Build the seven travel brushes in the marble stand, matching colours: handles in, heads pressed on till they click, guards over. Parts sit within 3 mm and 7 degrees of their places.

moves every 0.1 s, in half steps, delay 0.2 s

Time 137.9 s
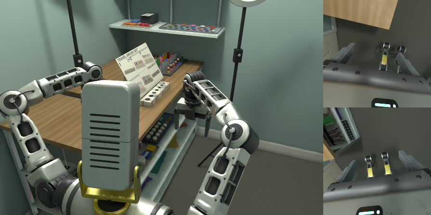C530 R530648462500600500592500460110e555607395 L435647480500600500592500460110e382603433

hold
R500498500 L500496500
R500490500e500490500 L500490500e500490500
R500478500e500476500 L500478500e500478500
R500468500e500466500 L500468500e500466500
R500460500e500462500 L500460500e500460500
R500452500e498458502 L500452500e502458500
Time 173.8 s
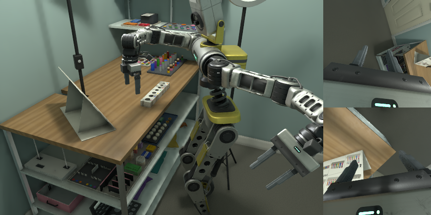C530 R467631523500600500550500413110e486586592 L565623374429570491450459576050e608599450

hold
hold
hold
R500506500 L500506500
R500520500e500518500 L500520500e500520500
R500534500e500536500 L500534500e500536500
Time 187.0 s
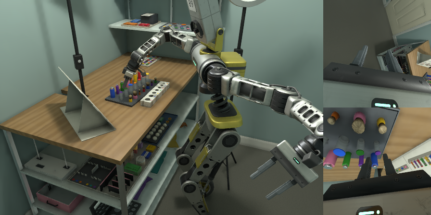C530 R440674630459591503494500400031e511604679 L565632374429570490450459576050e608608450

R505510587504474482500
R508512594504472480500
R508510594505470479500
R508510594505470479500
R508512594506470481500
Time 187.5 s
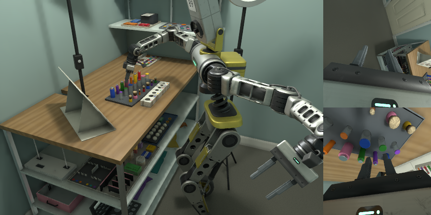C530 R441675651474596499516503401031e519607684 L565632374429570490450459576050e608608450

R508510594506470481500
R506508592506472481500e485498493
R505508587504474480500e478496487
R504508573503478484500
R503506550504484491500
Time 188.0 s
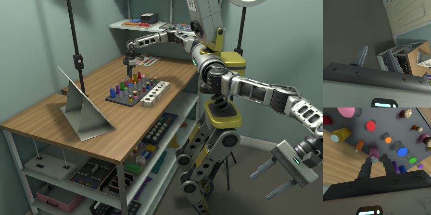C530 R443677677493600498543502410031e517608683 L565632374429570490450459576050e608608450

R504502530503490495500
hold
hold
hold
hold
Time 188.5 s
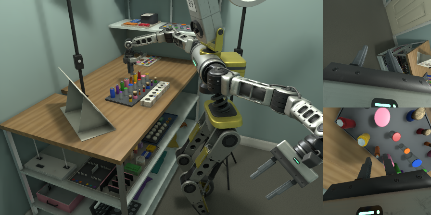C530 R444678686500600500552500415031e514608682 L565632374429570490450459576050e608608450

R500512500
R498526500
R498542500
R500550500
R498544500
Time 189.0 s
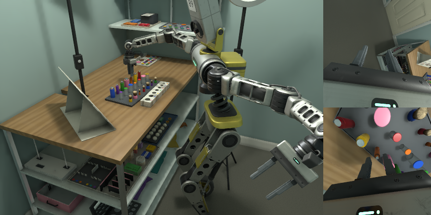C530 R444682686500600500552500415031e513610681 L565632374429570490450459576050e608608450

R498530500
R500516500
hold
hold
R500498500500500500469
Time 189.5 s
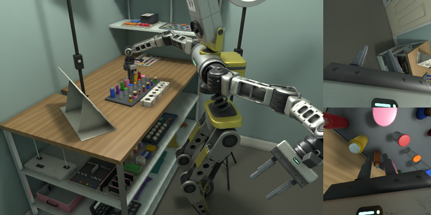C530 R444691686500600500552500415031e512613680 L565632374429570490450459576050e608608450

hold
R500500500
hold
R500498500
R500486500
R500468500
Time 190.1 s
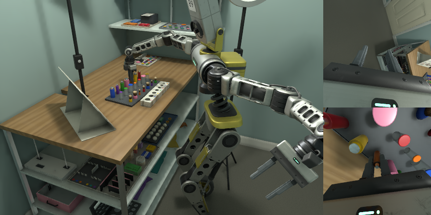C530 R444691686500600500552500415016e512613680 L565632374429570490450459576050e608608450

R506444499
R515426497500498500500
R536428494500490498500
R559442491500482498500
R580464489500474500500
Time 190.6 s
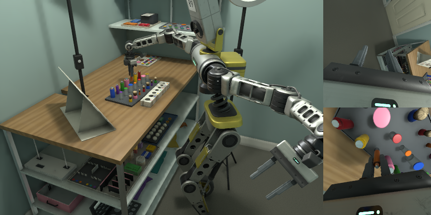C530 R446677686499600500553500415016e519608685 L565632374429570490450459576050e608608450

R593482488498470500500
R600494485498468498500
R602498484498468498500
R602498486500470498500
R602498486500470498500e594546501
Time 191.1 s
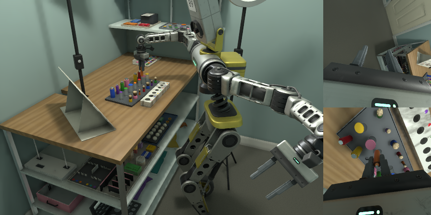C530 R470670683499600500574501432016e544614693 L565632374429570490450459576050e608608450

R602500486498468498500e594554492
R600502485498470498500
R583514488498476498500
R559528491500480498500
R534534495
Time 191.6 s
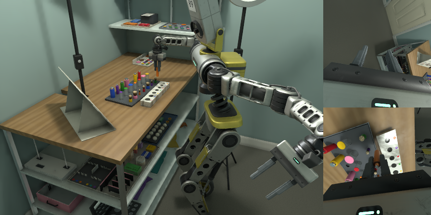C530 R497670679499600500589501455016e569626690 L565632374429570490450459576050e608608450

R515532499e516510493
R504518501498500500500
R500506500
hold
hold
